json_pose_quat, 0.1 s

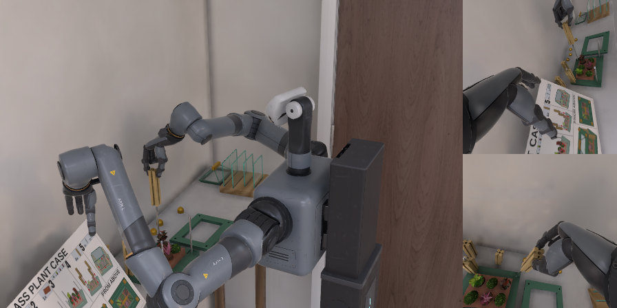R 528 15 286, 2 19 -98, 98 -20 -2, 8, tips 16 29 123, 25 62 124, 6 45 63, -14 43 56. L 450 399 333, 1 -1 -100, -76 64 -1, 96, tips 17 13 122, 29 -106 123, 6 -107 125, -18 -107 121. Camera -452 1290 1015, 44 -81 -39, -88 -47 -3
{"right": {"position": [0.528, 0.015, 0.286], "rotation": [0.069, -0.772, -0.628, -0.069], "gripper": 0.008, "thumb": [0.016, 0.029, 0.123], "index": [0.025, 0.062, 0.124], "middle": [0.006, 0.045, 0.063], "ring": [-0.014, 0.043, 0.056]}, "left": {"position": [0.450, 0.399, 0.333], "rotation": [0.002, -0.422, 0.907, -0.004], "gripper": 0.096, "thumb": [0.017, 0.013, 0.122], "index": [0.029, -0.106, 0.123], "middle": [0.006, -0.107, 0.125], "ring": [-0.018, -0.107, 0.121]}}

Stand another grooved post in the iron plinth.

{"right": {"position": [0.528, 0.015, 0.283], "gripper": 0.000, "thumb": [0.019, 0.043, 0.119], "index": [0.024, 0.049, 0.120], "ring": [-0.013, 0.043, 0.056]}}
